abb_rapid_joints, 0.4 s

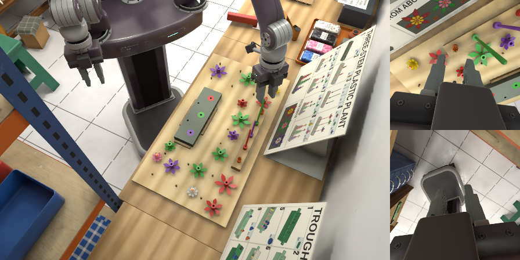R joints 14 -14 11 145 1 29 -4, 271 -239 172, 14 -3 -99, -19 -98 0, 32. L joints 5 30 14 90 1 39 -8, 525 230 120, 14 0 -99, -3 -100 0, 32. Torso joints 690. Camera 937 -208 873, -46 21 -87, 43 90 -1
T_ROB_R: MoveAbsJ [13.9,-13.5,11.4,144.8,0.7,29.0,-3.7], vmax, fine, tool0;
T_ROB_R: g_MoveTo 31.5;
T_ROB_L: MoveAbsJ [5.4,29.7,13.9,89.8,1.3,38.5,-8.2], vmax, fine, tool0;
T_ROB_L: g_MoveTo 32.4;
Set_torso [690.3];

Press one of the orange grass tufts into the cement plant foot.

T_ROB_R: MoveAbsJ [13.7,-14.5,10.6,144.3,0.6,31.4,-3.5], vmax, fine, tool0;
T_ROB_L: MoveAbsJ [5.4,29.1,13.3,89.8,1.2,39.7,-8.1], vmax, fine, tool0;
Set_torso [647.5];
